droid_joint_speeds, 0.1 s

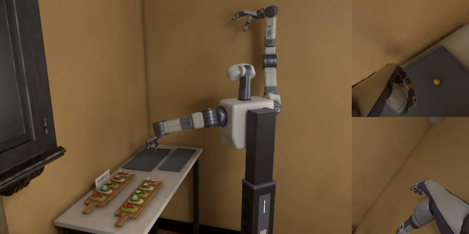R joints 148 19 -29 46 67 -102 11, 376 -178 955, 58 37 -72, 63 36 69, 96, tips 15 -12 123, 21 106 124, 4 106 125, -13 107 122, -28 104 102. L joints 68 41 -84 69 40 -75 93, 675 381 46, 0 0 -100, -58 -82 0, 3, tips 18 -33 106, 18 -59 108, 6 -44 65, -10 -40 59, -21 -40 53. Torso joints 781. Base. Camera -1402 1079 871, 89 -39 -25, -41 -91 -2

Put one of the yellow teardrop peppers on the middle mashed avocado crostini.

[-0.05, 0.02, 0.01, 0.12, 0.01, -0.02, 0.07, 0.00, 0.000, 0.000, 0.000, 0.000, 0.000, 0.000, 0.000, 0.000, 0.000, 0.000, 0.000, 0.000, 0.000, 0.000, 0.000, 0.00, 0.54, 0.19, 0.82, 0.06, -0.71, 0.53, 1.00, 0.000, 0.000, 0.000, 0.000, 0.000, 0.000, 0.000, 0.000, 0.000, 0.000, 0.000, 0.000, 0.000, 0.000, 0.000, 0.014, 0.000, 0.000, 0.00]
